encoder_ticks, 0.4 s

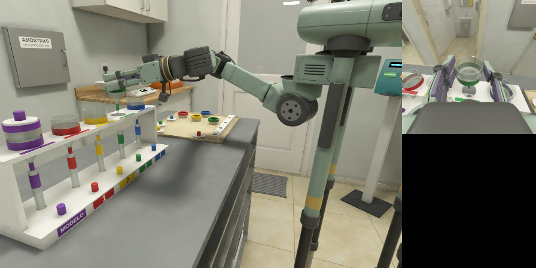R joints 6 110 -75 123 -141 96 -89, 623 427 270, 88 41 -23, 42 -91 0, 57. Torso joints 617. Base. Camera 22 837 343, 56 -77 -32, -80 -59 2
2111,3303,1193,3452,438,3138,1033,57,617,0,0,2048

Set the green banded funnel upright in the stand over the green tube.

2108,3290,1125,3482,396,3132,1090,49,618,0,0,2048
